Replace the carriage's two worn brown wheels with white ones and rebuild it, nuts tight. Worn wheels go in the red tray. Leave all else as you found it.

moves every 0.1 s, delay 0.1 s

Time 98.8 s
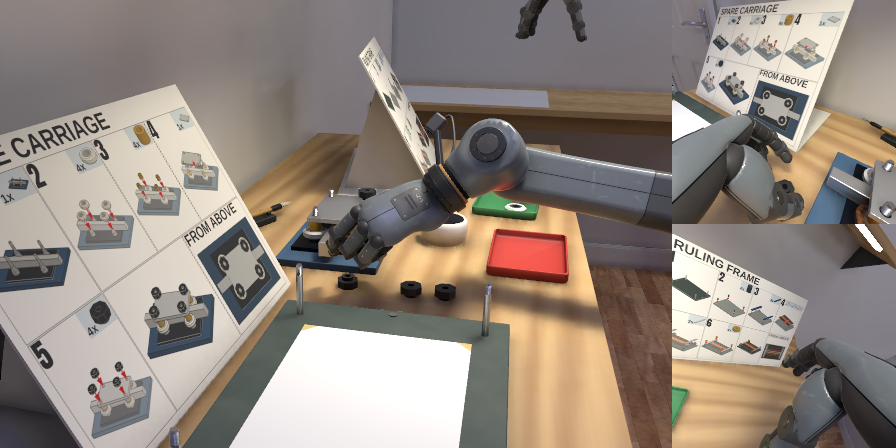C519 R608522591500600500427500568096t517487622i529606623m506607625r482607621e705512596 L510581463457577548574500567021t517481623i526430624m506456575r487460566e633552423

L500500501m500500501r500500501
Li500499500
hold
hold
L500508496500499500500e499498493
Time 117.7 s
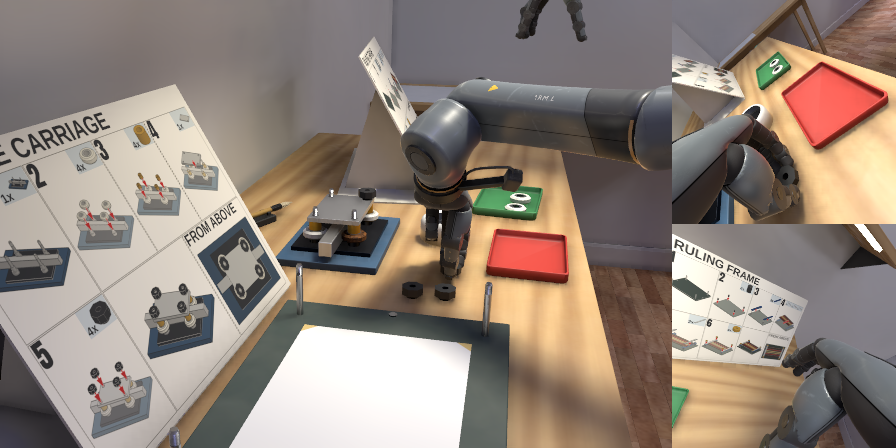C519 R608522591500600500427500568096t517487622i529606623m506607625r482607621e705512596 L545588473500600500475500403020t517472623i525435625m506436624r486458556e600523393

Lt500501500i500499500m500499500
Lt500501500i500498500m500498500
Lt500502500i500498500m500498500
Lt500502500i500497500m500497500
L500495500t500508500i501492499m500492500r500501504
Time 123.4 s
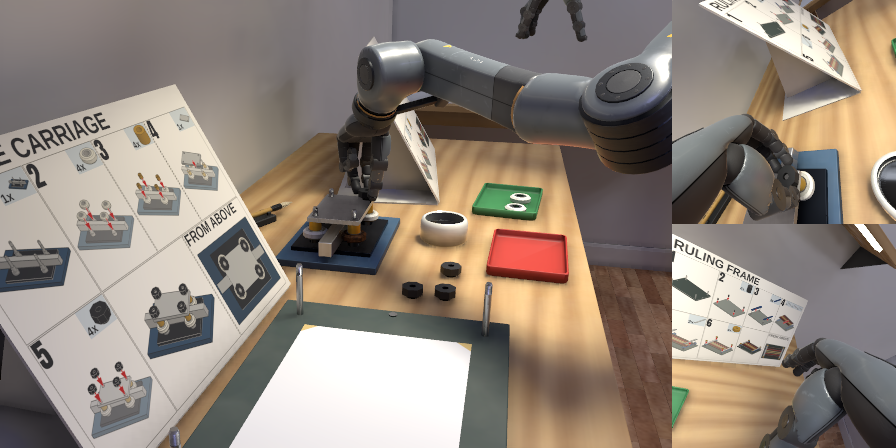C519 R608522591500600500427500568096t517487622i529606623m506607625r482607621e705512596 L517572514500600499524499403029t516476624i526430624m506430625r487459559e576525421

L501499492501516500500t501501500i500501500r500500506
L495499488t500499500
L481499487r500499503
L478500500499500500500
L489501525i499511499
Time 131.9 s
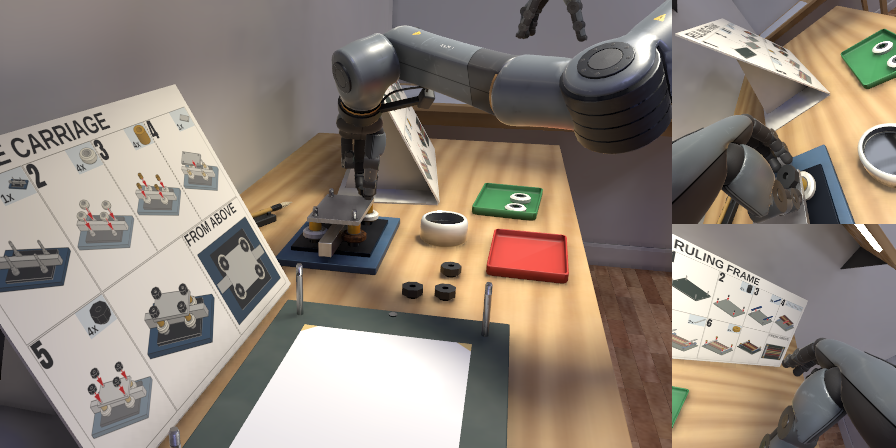C519 R608522591500600500427500568096t517487622i529606623m506607625r482607621e705512596 L517572513500600500502500400030t517477623i526430625m506430624r487459566e574523422

hold
L502499494
L500499489
L488499487
L478500490
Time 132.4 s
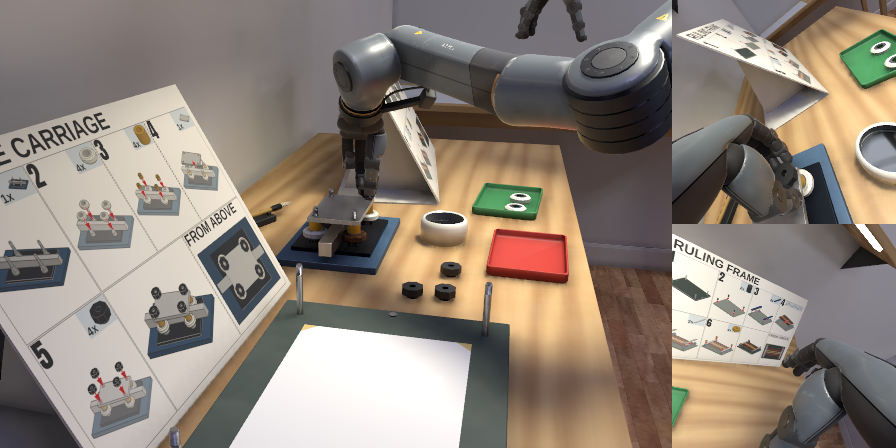C519 R608522591500600500427500568096t517487622i529606623m506607625r482607621e705512596 L518571512500600500502500400033t517477623i526428625m506427625r487459566e574523421

L483500511
L498501531i499510498
R499500499 L512500523i500504499
R501500501 L521499504i500501500
L525499502t503498500i500499500
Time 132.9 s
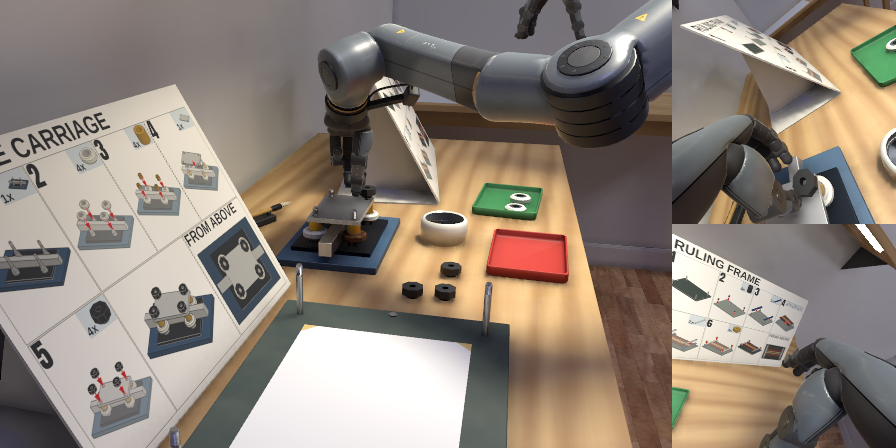C519 R607522591501600500427501568096t517487622i529606623m506607625r482607621e705512596 L514571518500600500502500400034t512480624i526431624m506429624r487459566e572524426

L525500506t507495500i500499500
R502500501 L516500499t507491499i500499500
R502501503 L502500487500504500500t505490499
L490501485499521499500t501497499
R499499498 L484502491499539499500t499500500
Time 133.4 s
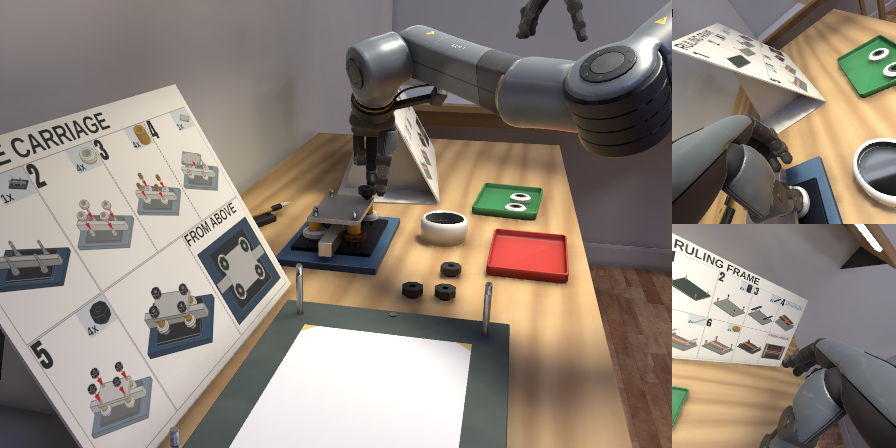C519 R608522592500600500427500568096t517487622i529606623m506607625r482607621e706512596 L522571516499600500499500400030t518477623i526429624m506429624r487459566e574524422

R497500499 L488499497500548499500
R498501501 L495499501500550499500
L500498502500550499500
L501497501500547499500t499501500
L501497500500529499500
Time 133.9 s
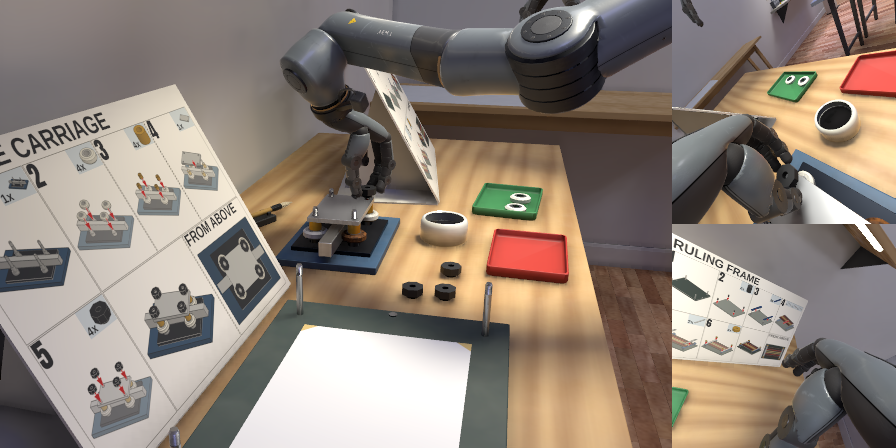C519 R608522592500600500427500568096t517487622i529606623m506607625r482607621e705512596 L517572514500600500424500435030t517476623i526429624m506429624r487459566e563516444

L500499500499510500500
hold
hold
hold
hold
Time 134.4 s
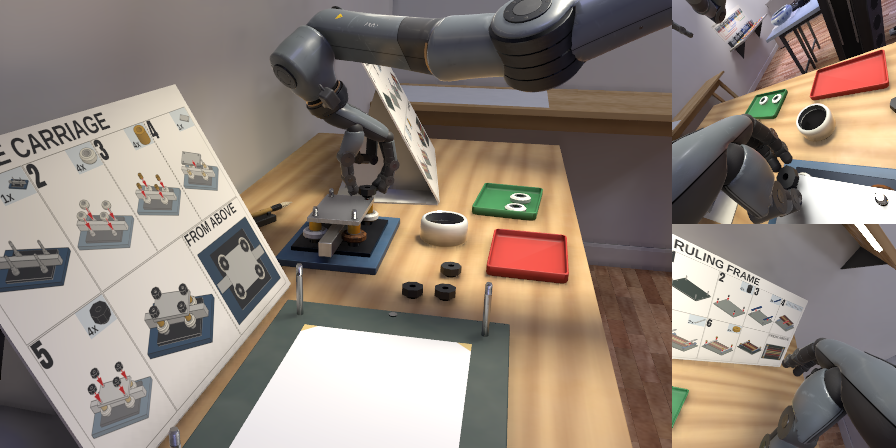C519 R608522591500600500427500568096t517487622i529606623m506607625r482607621e705512596 L517572514500600500410500456031t517477623i526429624m506429624r487459566e561513452

hold
L500501500
hold
L500500500
hold
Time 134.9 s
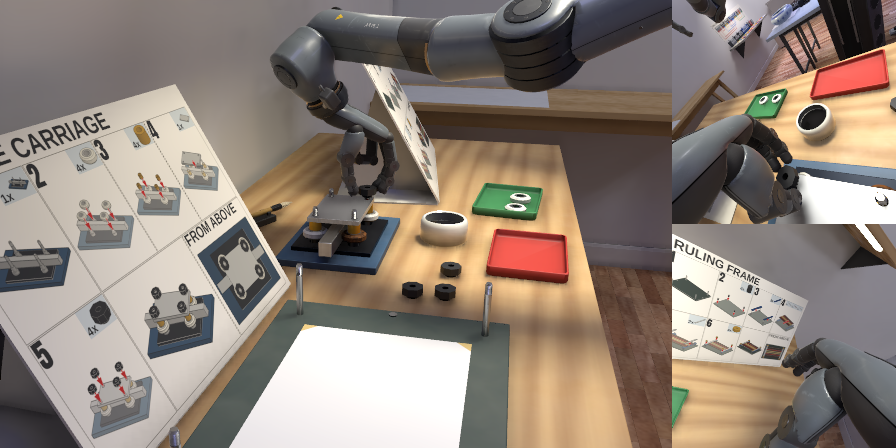C519 R608522591500600500427500568096t517487622i529606623m506607625r482607621e705512596 L517572514500600500410500456031t517477623i526429624m506429624r487459566e561513453

hold
Lt500496500i500504500m500505500
L501499500
L501499500500498500500i500504500
L500500500500496500500t500497500i500504500m500503500
L500500500500490500500t500499500i500501500m500501500
L501500500500483500500t501492498i500503499m500504498r500500498
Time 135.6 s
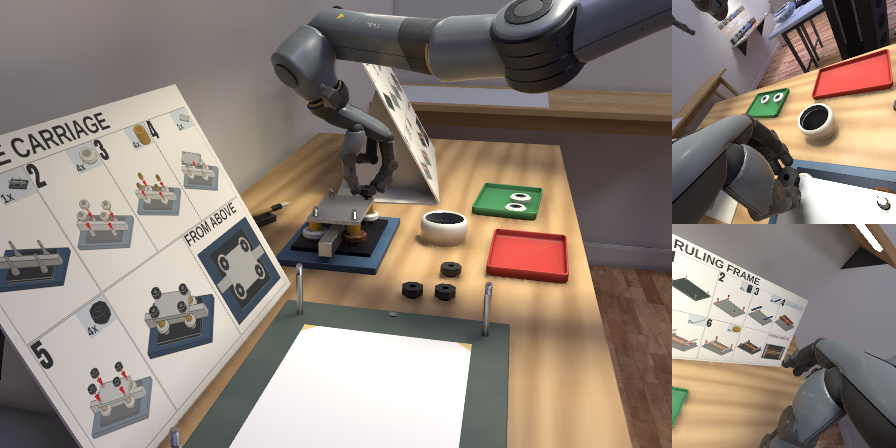C519 R608522591500600500427500568096t517487622i529606623m506607625r482607621e705512596 L518572514500600500411500454023t517474623i525433625m506434624r487459566e562513452

L501501499500471500500t502486496i500506498m500506497r500500497
L501501499501460500500t502483495i499507498m500507497
L502500500501456501500i499508498m500507498r500500497
L502500500500455501500t503484496r500500497
L502500500501455500500
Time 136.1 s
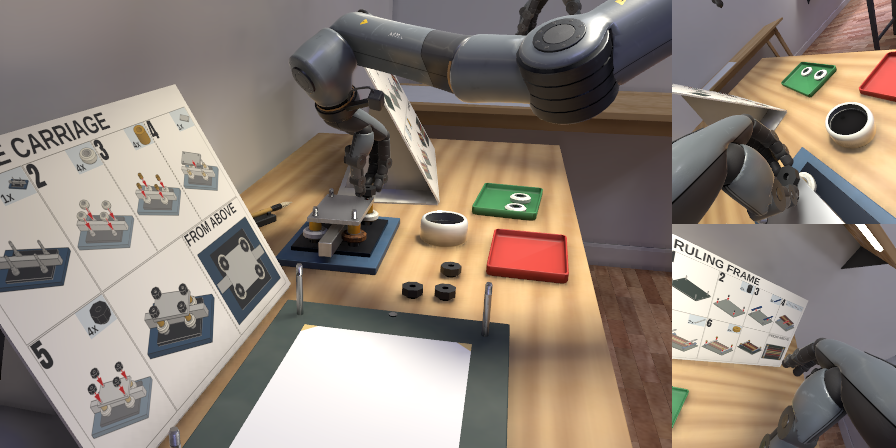C519 R608522591500600500427500568096t517487622i529606623m506607625r482607621e705512596 L517572514500600499460499409020t515472623i525435624m506436624r487459563e569521429

L502501500501455500500r500500497
L503501501500455500500
L503501501500455501500
L503501502501455501500r500499498
L504500503500455501500
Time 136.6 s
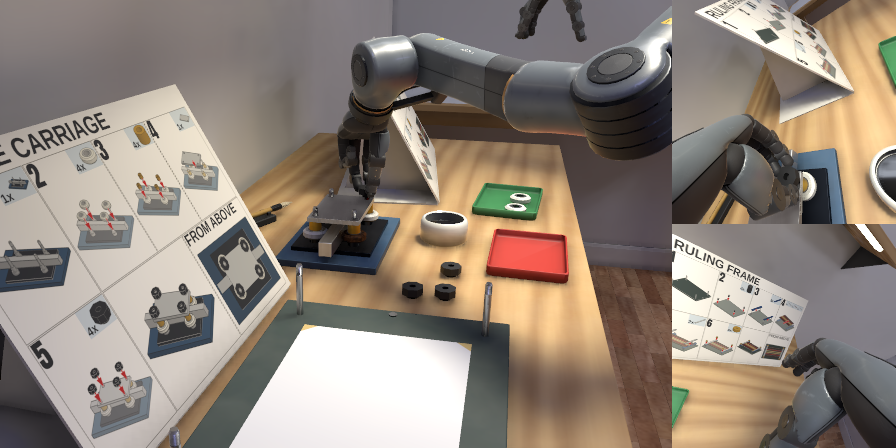C519 R608522591500600500427500568096t517487622i529606623m506607625r482607621e705512596 L517571514500600499535499406020t516471623i525434624m506436624r487459559e577525419

L503500503500455501500
L503500503500455501500t504485496m500508497r500499498
L503499503500455501500
L502499504500455501500
L502497504499455501500
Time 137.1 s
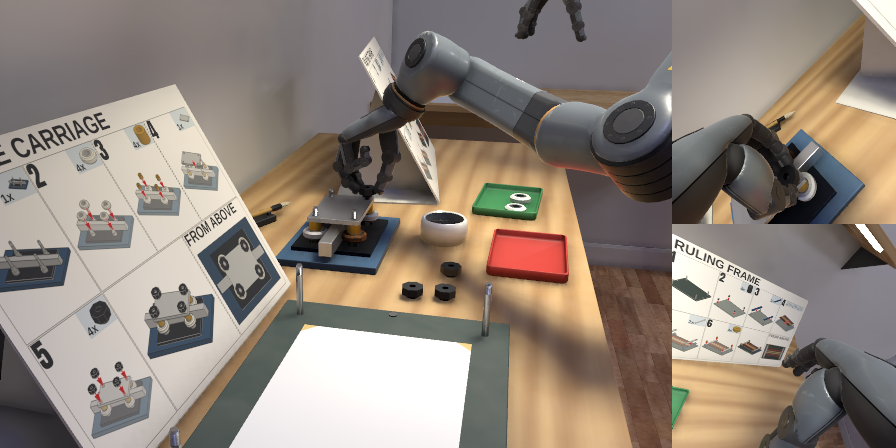C519 R607522591500600500427500568096t517487622i529606623m506607625r482607621e705512596 L517571514500600501596500473019t516471623i525434624m506436624r486458556e587540431

L502496503499458501500
L502497503499474500500
L502498503499491500500
hold
L502499502
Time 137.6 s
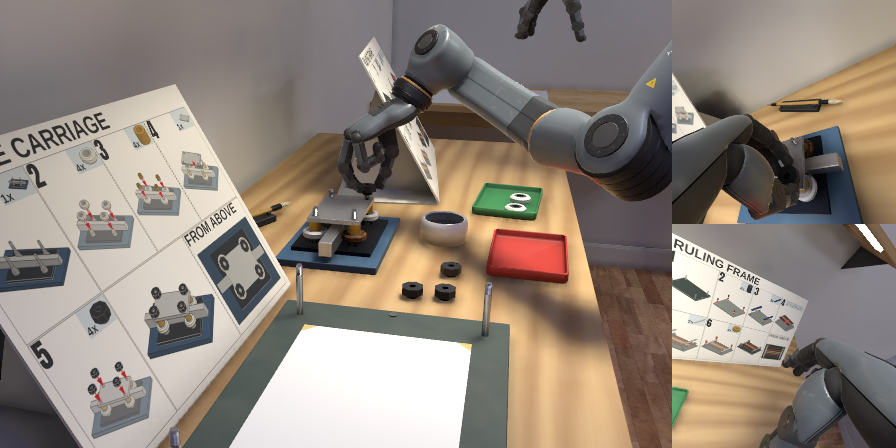C519 R607522591500600500427500568096t517487622i529606623m506607625r482607621e705512596 L517570514500600500597500522019t517471623i525434624m506436624r486458556e588543443

L502499502
L502495502
L502491500500503500500t503487497m500507498
L507489490500516499500e500497473
L511490476500530499500t502489497i499507498m500504498e505494449
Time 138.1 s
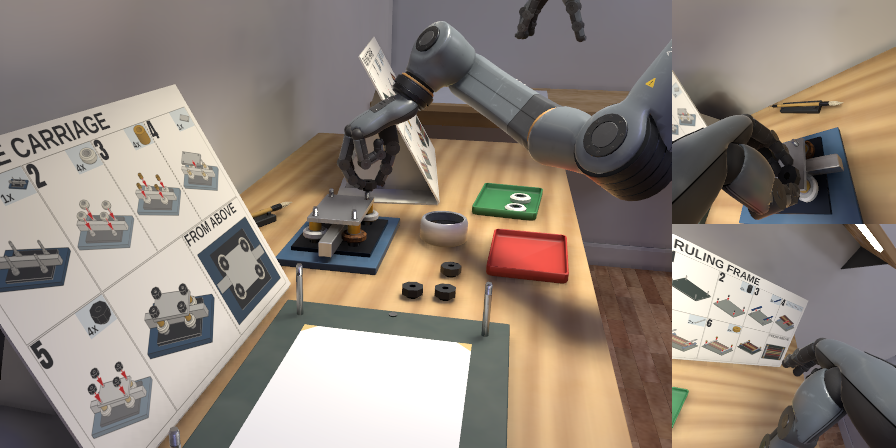C519 R607522591500600500427500568096t517487622i529606623m506607625r482607621e705512596 L518568514500600500598500520019t517471623i525434624m506436624r486458556e588543443

L514494468500537499500t501491498m500503499e512490437
L515498465500539499500t501489497m500504499
L515501465501540499500t501487496i499508498m500505498
L515501466501540499500
L515503467500540499500
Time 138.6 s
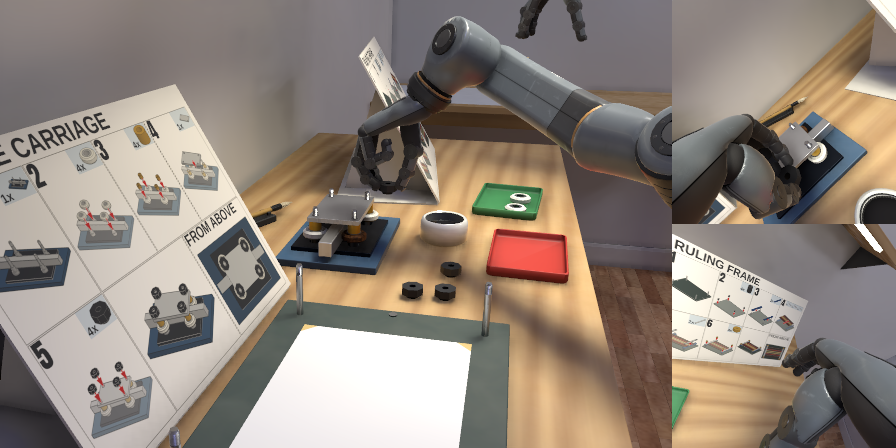C519 R608522591500600500427500568096t517487622i529606623m506607625r482607621e705512596 L526566496500600500586500449020t518471623i525434624m506437624r486458556e595533406

L514506468500539499500t501487496
L513511468501539499500
L511516470501539499500e501469477
L509523475500539499500e494481491
L507529481500539500500
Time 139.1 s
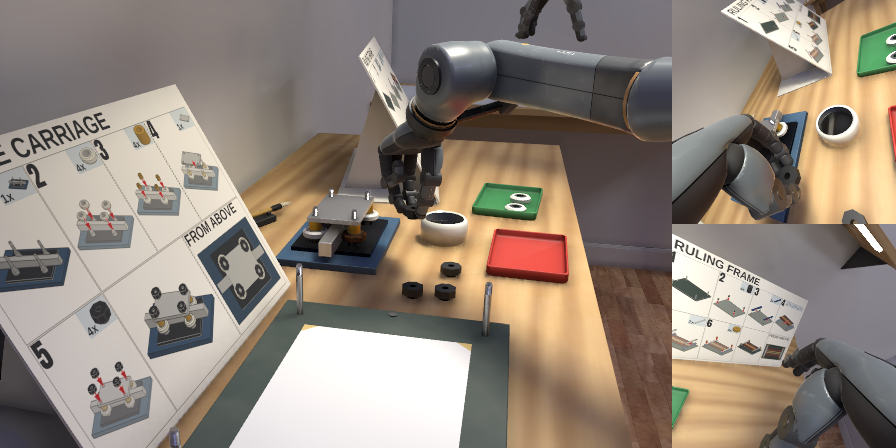C519 R608522591500600500427500568096t517487622i529606623m506607625r482607621e705512596 L533572480500600500529500404019t518471623i525434624m506437624r486458556e597516390

L503531488500538500500
L501530493500534499500
R500500500 L500524497500521499500
L501516499
L501508500t500487497
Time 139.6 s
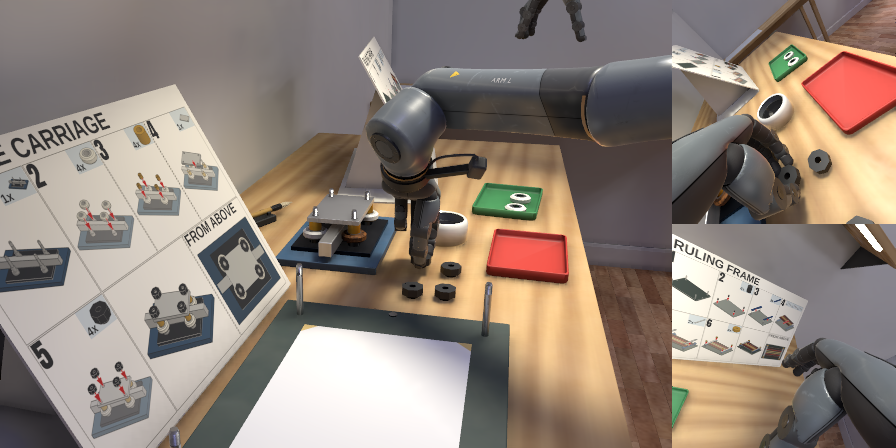C519 R607522591500600500427500568096t517487622i529606623m506607625r482607621e705512596 L534587476500600500475500403019t518471623i525434624m506437624r486458556e590518396

Lt499492498i500506498m500502499r500499500
Lt500490497m500503499
Lt501488497i500507498m500504499
Lt501491498i500505499m500504499
L500501499t500497500i500502500m500501500
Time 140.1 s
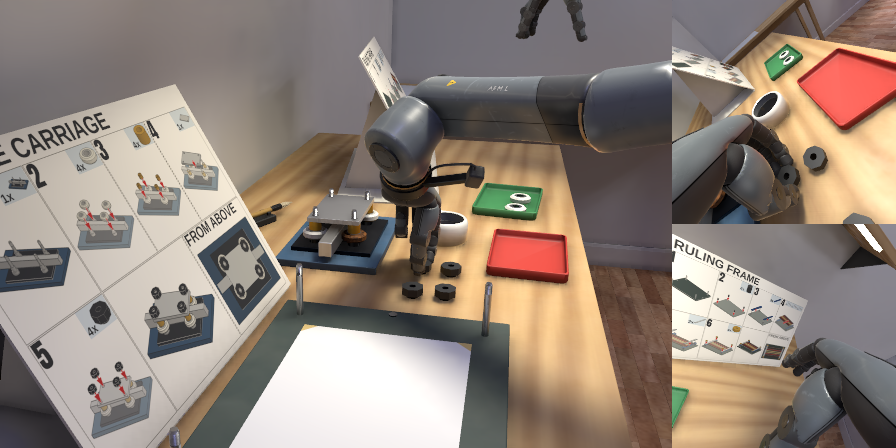C519 R608522591500600500427500568096t517487622i529606623m506607625r482607621e705512596 L534588476500600500475500403020t516472623i525434624m506436624r486457556e590518397

Lt500501500i500499500m500499500
Lt500501500i500499500m500498500
Lt500502500i500498500m500498500
Lt500502500i500498500m500497500
L500498500t500506500i501494500m500493500r500501502
L500490500t500511500i501489500m500488500r500502505
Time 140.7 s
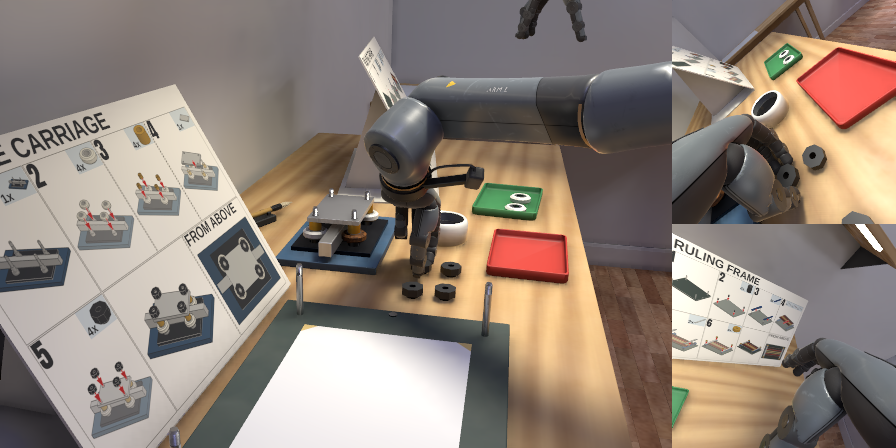C519 R608522591500600500427500568096t517487622i529606623m506607625r482607621e705512596 L534588476500600500475500403028t516475623i526430624m506432624r486457556e590518397

L500481500500498500500t501516500i501484500m500484500r500503506
L499475502500489500500t501518500i502482500m500482500r500502507
L497472504500480500500t500514500i501488500m500486500r500501505
L495473506500475500500t500508500r500500504
L492476510501474500500
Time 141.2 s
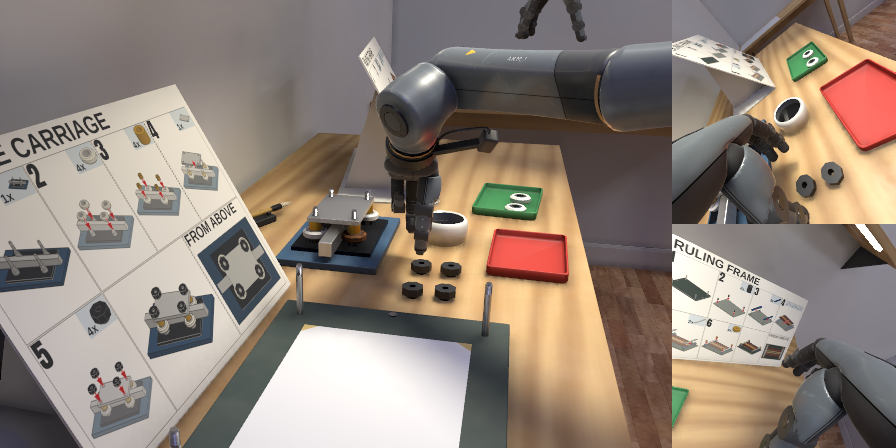C519 R608522591500600500427500568096t517487622i529606623m506607625r482607621e705512596 L533576476500600500496500400069t517496623i528410625m506410624r487460565e592514392

L488480514501474500500
L485484516500474500500
L483489519499474500500
L482493520500474501500
L481496521500474501500
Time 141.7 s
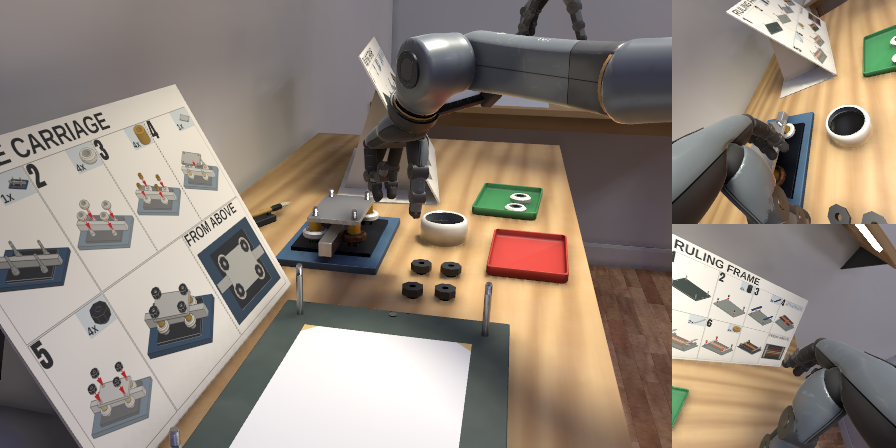C519 R608522591500600500427500568096t517487622i529606623m506607625r482607621e705512596 L525567486500600500549500413072t517498623i528409625m506408624r487460566e591516394

L481499521500474500500
L481500521500474501500
L481501521500474501500
L481502521500474501500
L481502521499474501500
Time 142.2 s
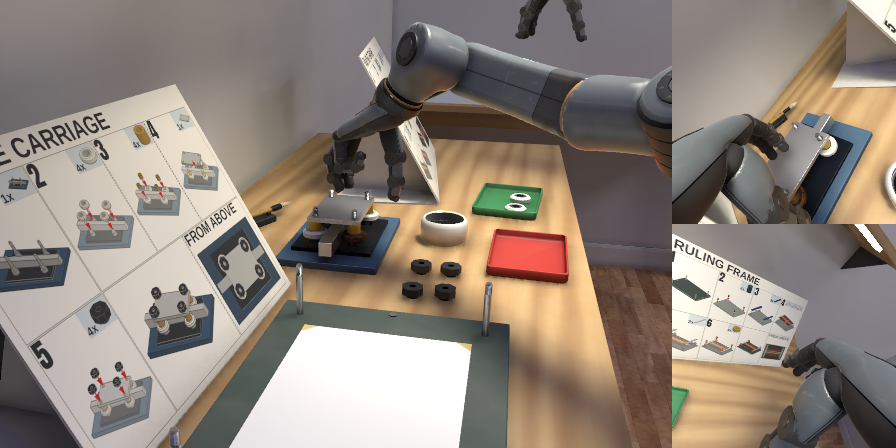C519 R608522591500600500427500568096t517487622i529606623m506607625r482607621e705512596 L515567496500600501582500442072t517498623i528409625m506408624r487460566e587526406

L482503520499475501500
L485505518499478500500
L492504511500487500500
hold
hold
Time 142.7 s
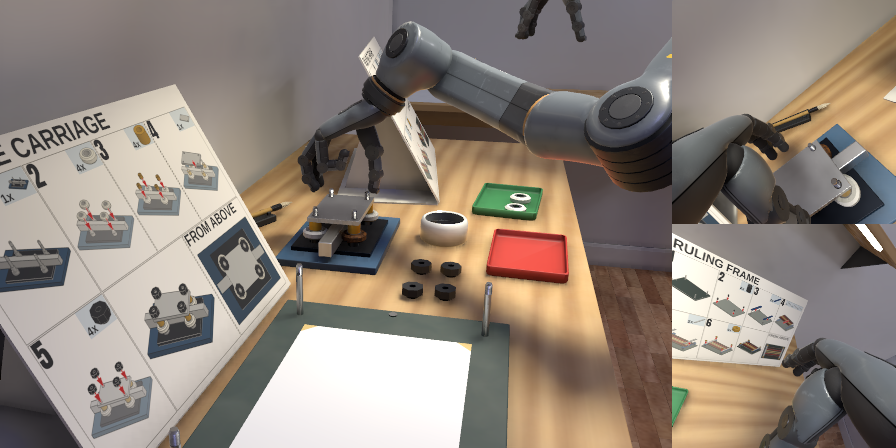C519 R608522592500600500427500568096t517487622i529606623m506607625r482607621e705512596 L508568505500600501597500475072t517498623i528409625m506408624r487460566e582534423

hold
hold
hold
L499501500
L499501499
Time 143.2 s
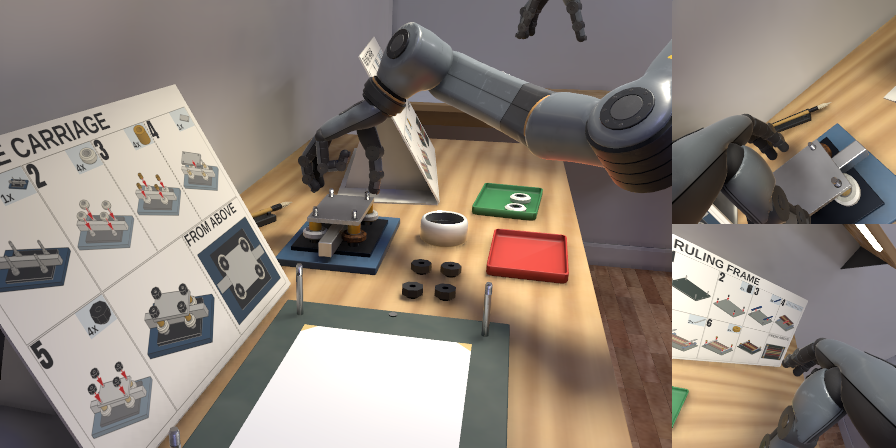C519 R608522591500600500427500568096t517487622i529606623m506607625r482607621e705512596 L508568504500600500597500475072t517498623i528409625m506408624r487460566e583534423

hold
hold
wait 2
Lt500502500i500497500r500500501
Lt500506501i501492501m500495501r500501514
Lt500511500i501491501m500490501r500492537
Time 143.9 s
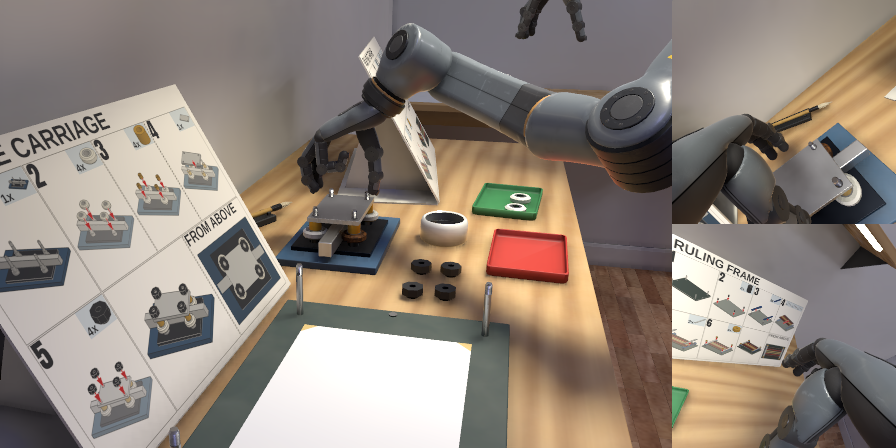C519 R608522591500600500427500568096t517487622i529606623m506607625r482607621e705512596 L508568504500600500597500475077t517500624i528405625m506407625r487461570e583534423

Lt500512498i501491499m500487500r497456552
Lt500509498i501493498m500489499r495439540
Lr496448517
Lr497471500
Lr499487498
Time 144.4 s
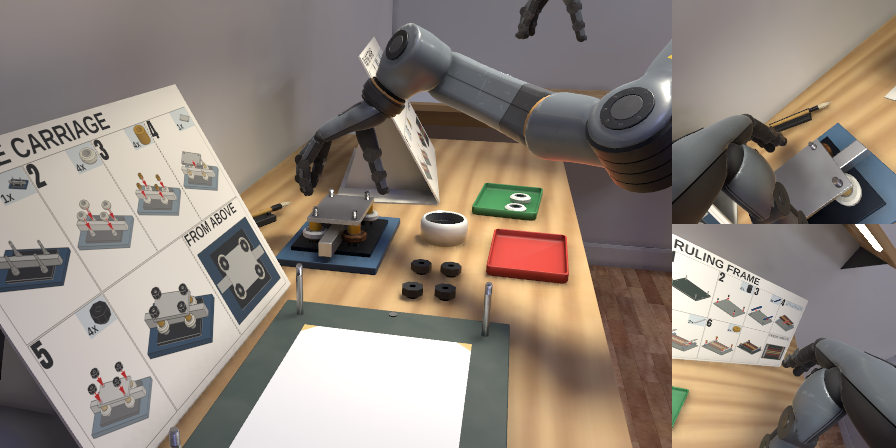C519 R608522591500600500427500568096t517487622i529606623m506607625r482607621e705512596 L508568504500600500597500475096t516513622i529397625m506393624r483400622e583534423

L500501500t501498501i500501500m500504500r500499499
L500510502t500494502i500502500m500506500
L499519504500499500500t500496501i500502500
L499520503t500499500i500498499m500501500
L500516501t500495501i500500499m500503500
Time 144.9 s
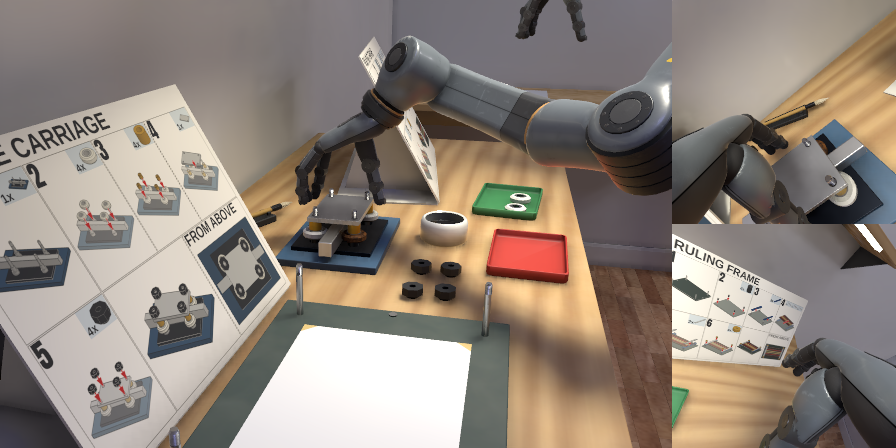C519 R608522591500600500427500568096t517487622i529606623m506607625r482607621e705512596 L507575505500600500597500476091t517509623i528403626m506398624r483399621e584535425

L500509499t500499500i501494498m500501500
Li501493498
Lt500501500i501494498
Li501494498
hold
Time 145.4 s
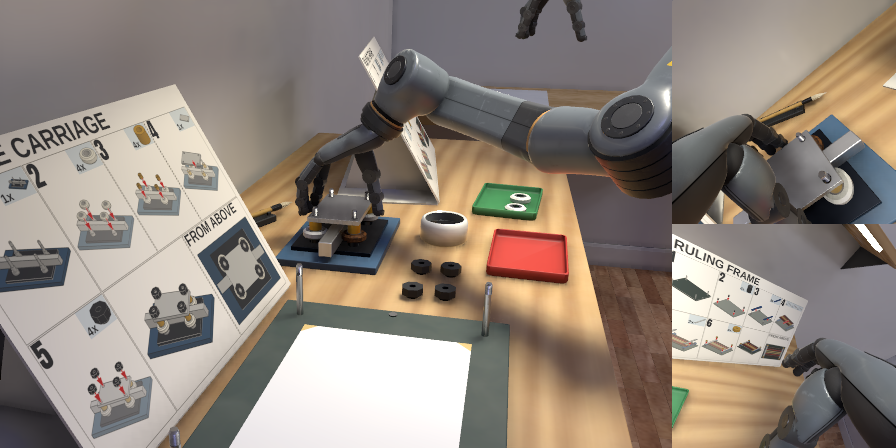C519 R608522591500600500427500568096t517487622i529606623m506607625r482607621e705512596 L507577505500600500597500476091t517508623i528401626m506399624r483399621e584536425

hold
hold
L500499500
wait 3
Lt500494500i500503499m500506500r500504500
Lt500488500i499508499m500512500r501510500
Lt500488500i499509499m500513500r501511500
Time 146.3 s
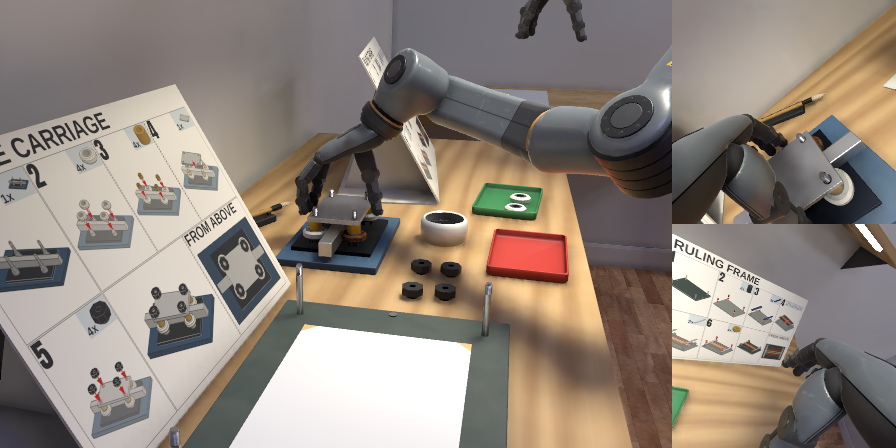C519 R608522591500600500427500568096t517487622i529606623m506607625r482607621e705512596 L507577505500600500597500476080t517501624i528404625m506405624r483403621e584536425

Lt500491499i499509499m500505500r501511500
L501500500t500494501i500501501r500504500
L501500500t501479501i500508502m500505500r500501500
L501500500500499500500t502464498i499516501m500510500r500503500
Lt502461496i499519500m500511499r500504500
L500497500i499520499m500513499r500505500
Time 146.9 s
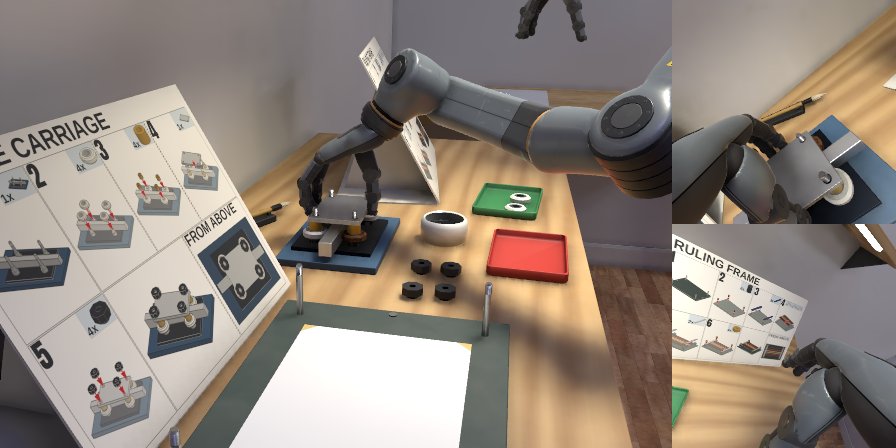C519 R608522591500600500427500568096t517487622i529606623m506607625r482607621e705512596 L507577505500600500597500476072t517497624i528408626m506408624r483408621e584536425

L500490500
L500488500t503463495
hold
L500497500
hold
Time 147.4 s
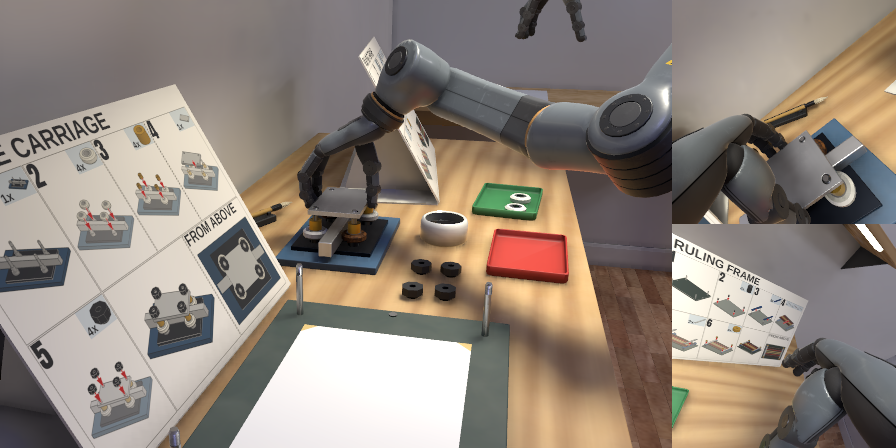C519 R608522591500600500427500568096t517487622i529606623m506607625r482607621e705512596 L507574505500600501597500476072t516497624i528409625m506408624r483408621e584536425

hold
L500490500
L502481498
L513481485
L525488470e516495466
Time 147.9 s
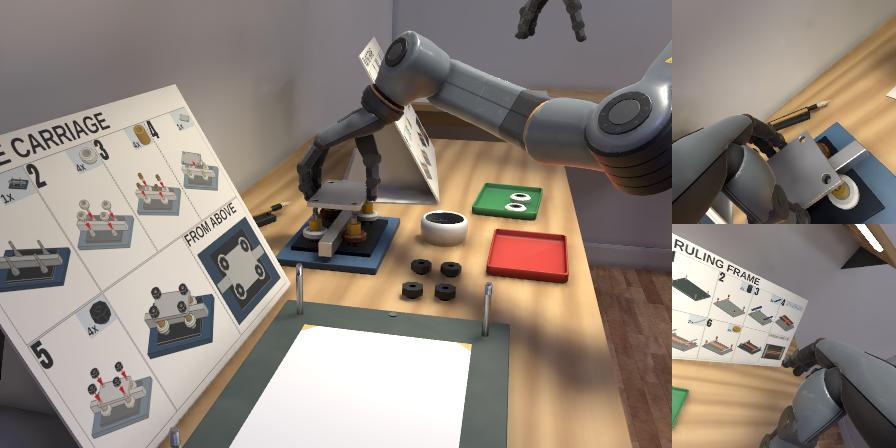C519 R608522591500600500427500568096t517487622i529606623m506607625r482607621e705512596 L508569504500600501597500476072t516497624i528408625m506408624r483408621e584535422

L531494461500501500500
L533498458
L534501457
L534504458
L534510459499501499500
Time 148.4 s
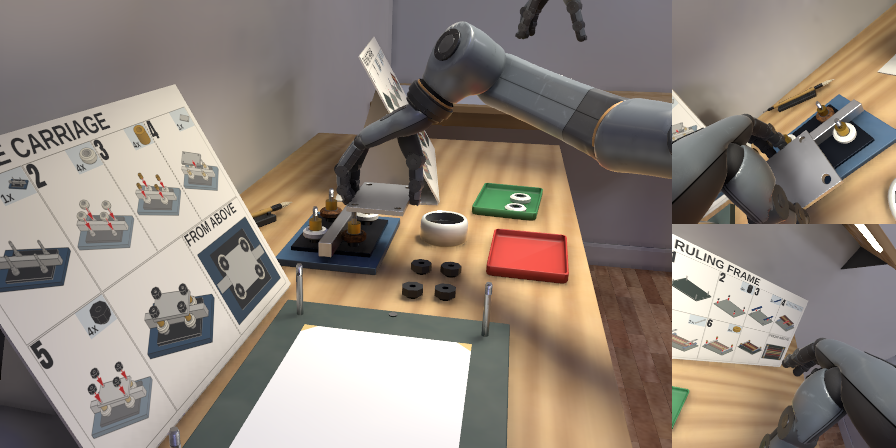C519 R608522591500600500427500568096t517487622i529606623m506607625r482607621e705512596 L523567485499600501597501476072t516497624i528409625m506408624r483408621e598532403

L532517462
L524528471
L515536481500500499500
L507532491t504463495r500506500
L502523498
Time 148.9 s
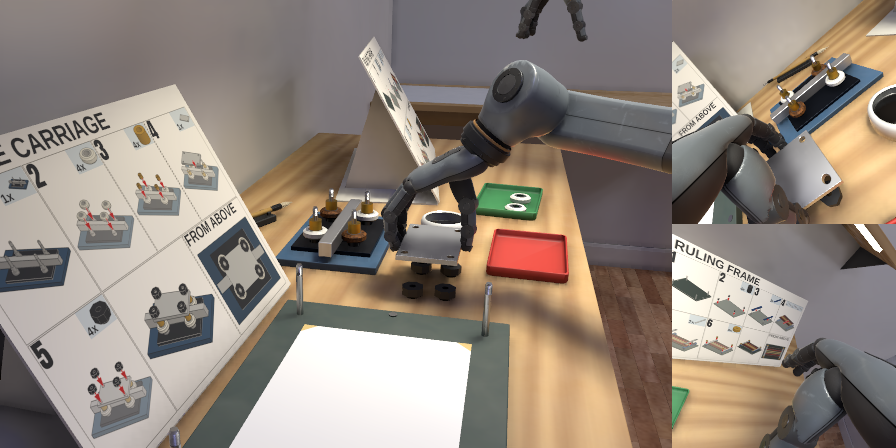C519 R608522591500600500427500568096t517487622i529606623m506607625r482607621e705512596 L537581466500600500597500475072t516497624i528409625m506408624r483408621e620529391

L501515500
L501509500
L501504500e499499499
L500501500
hold
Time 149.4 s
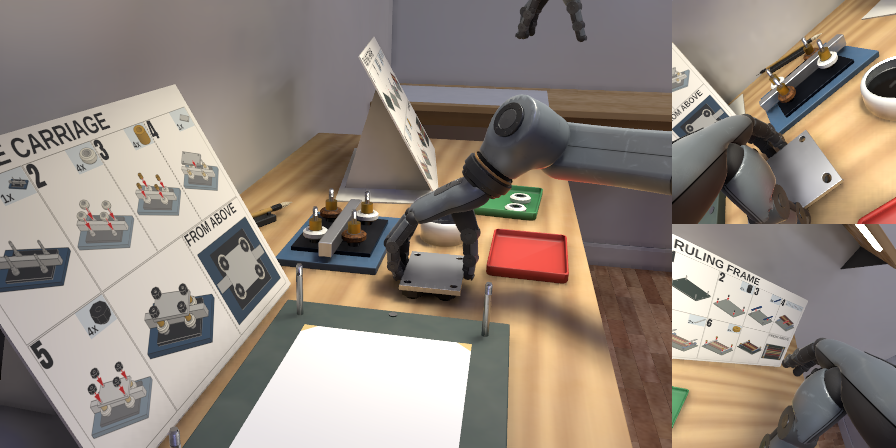C519 R608522591500600500427500568096t517487622i529606623m506607625r482607621e705512596 L538587466500600500597500475072t517497624i528408625m506408624r483408621e620530391

hold
L500501500t501481500i499510501m500506500r500503500
Lt500499500i500500501m500500501r500500501
Lt500501500i500499500m500499500r500499500
Lt500501500i500499500m500498500r500498500
Lt500501500i500498499r500498500
Lt500502500i500498500m500497500r500497500
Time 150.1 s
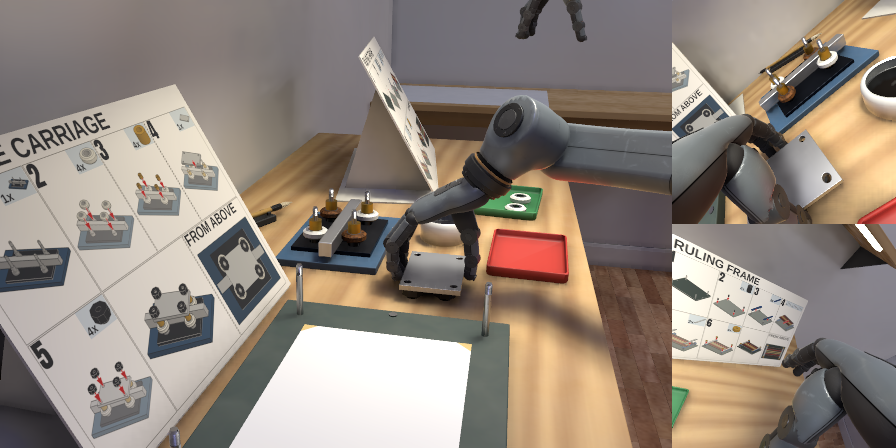C519 R608522591500600500427500568096t517487622i529606623m506607625r482607621e705512596 L537587466500600500597500475077t517500624i528406625m506406625r483406621e620530391

Lt500509500i501493500m500493500r499493500
L500498500t500508500
L500488500t500505500i500497500
L500480500
L500485500
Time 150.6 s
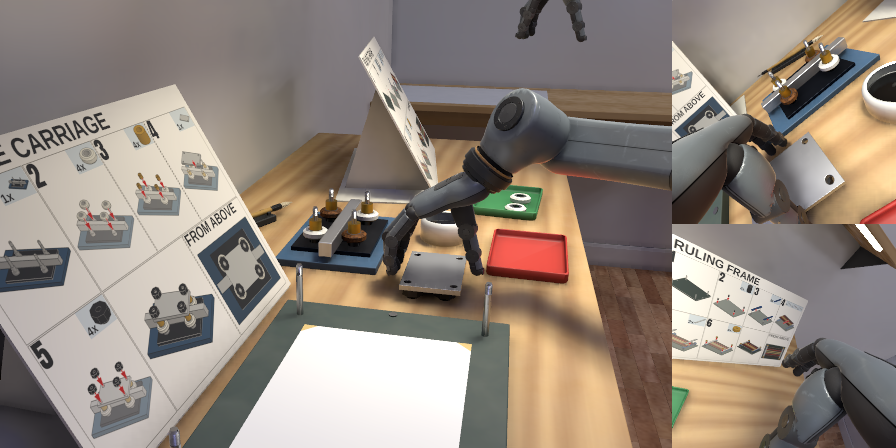C519 R608522591500600500427500568096t517487622i529606623m506607625r482607621e705512596 L538582466500600500597500475091t517508624i528400625m506399625r483400621e619529390

L500494500
hold
L500500500
hold
Li500499500r500501500
Lt500502499i500497499m500498500r502518499
Lt500504499i500496499m500496500r504548483
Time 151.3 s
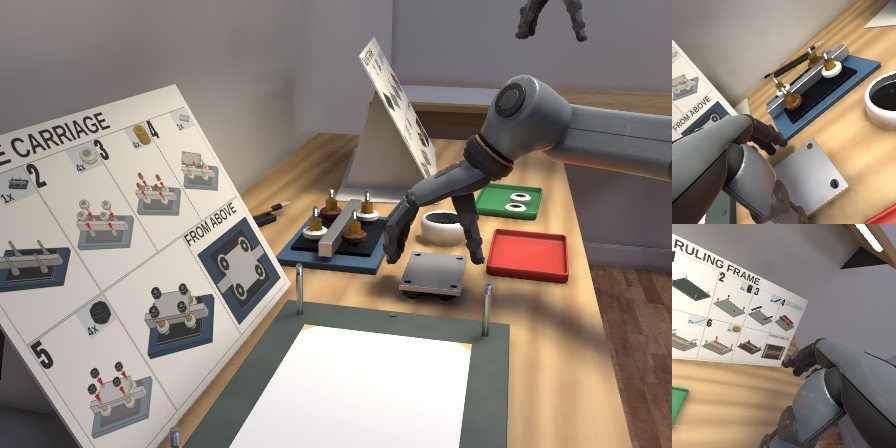C519 R608522591500600500427500568096t517487622i529606623m506607625r482607621e705512596 L538581466500600500597500475092t517507624i529399625m506399625r483400621e619529390

Lt500505499i500495499m500495500r504556459
Lt500504499m500496500r502537451
Lm500497500r501514466
hold
Lr500501494
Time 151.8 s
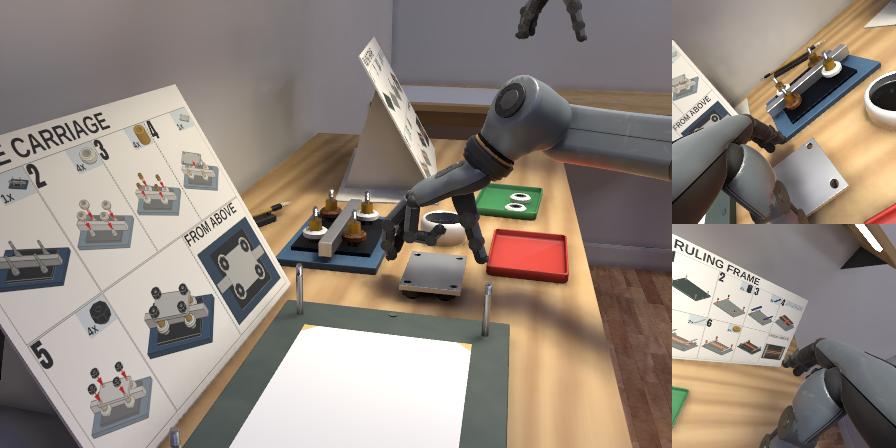C519 R608522591500600500427500568096t517487622i529606623m506607625r482607621e705512596 L538581466500600500597500475096t517513622i529395624m506393625r487460572e619529390

L499498500500502500500t500497501i500503501m500503500
L497486502500509500500t500491502i499508501m500508500
L494473507500518500500t500488502i499511501m500512500
L488471516500524500500t500490501i499510500m500511500
L482476524501526500500t500489500i500505498m500511500
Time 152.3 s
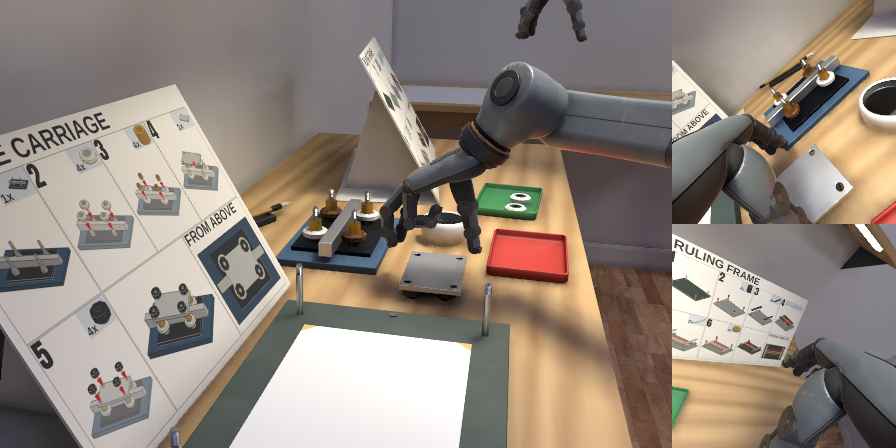C519 R608522591500600500427500568096t517487622i529606623m506607625r482607621e705512596 L536573469500600500590500457082t517503624i528406627m506403625r487460567e611521387

L478484530501527499500t500491500i500505499m500512500
L475491533500527500500t500491500i499509500m500512500
L474495534500527500500t500490500i499511500m500512500
L474498534501527500500t500491500i499510500m500512500
L474499533501526500500t500492500i499510500m500511500
